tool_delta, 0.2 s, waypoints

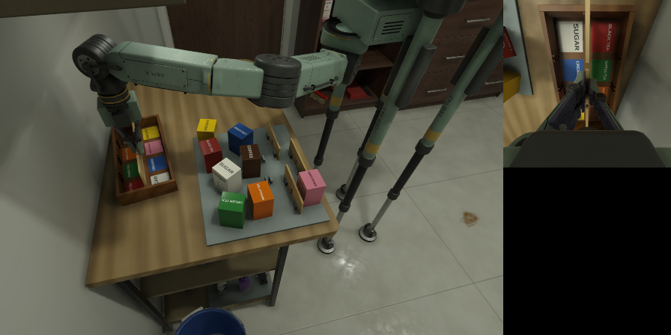R -307 518 529, 1 100 -2, -93 0 -35, 4. Base. Camera 1410, 0 75 66, 100 -1 0

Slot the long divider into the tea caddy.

R500499505500497500496 B500500500
